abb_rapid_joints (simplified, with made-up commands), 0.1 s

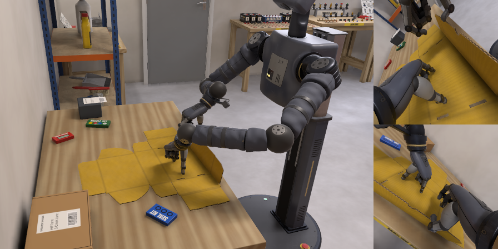R joints 40 23 -65 119 7 -90 61, 483 -15 91, 16 2 -99, 98 15 16, 29, tips 16 16 107, 16 77 107, 6 44 75, -10 40 66, -22 39 60. L joints 59 31 -72 73 94 -60 -55, 563 90 16, 0 1 -100, -8 100 1, 55, tips 15 0 126, 15 -96 127, 6 -44 67, -10 -42 60, -21 -41 54. Torso joints 680. Base. Camera 928 1199 778, -30 -84 -45, -95 32 4
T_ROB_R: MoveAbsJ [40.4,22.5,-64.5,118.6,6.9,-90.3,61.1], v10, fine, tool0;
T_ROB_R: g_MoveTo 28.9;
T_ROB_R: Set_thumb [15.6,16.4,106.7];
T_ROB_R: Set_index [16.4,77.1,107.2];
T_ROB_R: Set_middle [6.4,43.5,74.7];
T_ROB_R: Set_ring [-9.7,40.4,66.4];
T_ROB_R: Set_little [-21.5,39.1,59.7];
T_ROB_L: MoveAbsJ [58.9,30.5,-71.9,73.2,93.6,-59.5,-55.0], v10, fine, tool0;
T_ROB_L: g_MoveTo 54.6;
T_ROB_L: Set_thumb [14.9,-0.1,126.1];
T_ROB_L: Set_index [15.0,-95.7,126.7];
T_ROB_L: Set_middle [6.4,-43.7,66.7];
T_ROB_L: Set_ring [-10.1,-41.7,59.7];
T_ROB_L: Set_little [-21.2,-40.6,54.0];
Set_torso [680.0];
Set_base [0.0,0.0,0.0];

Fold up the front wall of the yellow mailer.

T_ROB_R: MoveAbsJ [40.7,26.8,-62.3,124.1,12.5,-90.2,57.5], v300, fine, tool0;
T_ROB_R: g_MoveTo 34.6;
T_ROB_R: Set_thumb [14.7,12.0,109.5];
T_ROB_R: Set_index [15.4,80.6,110.7];
T_ROB_R: Set_middle [6.4,43.5,74.8];
T_ROB_R: Set_ring [-9.7,40.5,66.5];
T_ROB_R: Set_little [-21.2,39.1,59.0];
T_ROB_L: MoveAbsJ [58.1,29.4,-73.0,70.8,92.7,-59.3,-55.8], v150, fine, tool0;
T_ROB_L: g_MoveTo 39.6;
T_ROB_L: Set_thumb [14.9,-9.1,126.6];
T_ROB_L: Set_index [15.0,-84.8,128.2];
T_ROB_L: Set_middle [6.4,-44.1,64.3];
T_ROB_L: Set_ring [-10.1,-42.5,57.2];
T_ROB_L: Set_little [-21.0,-40.6,52.9];
Set_torso [678.8];
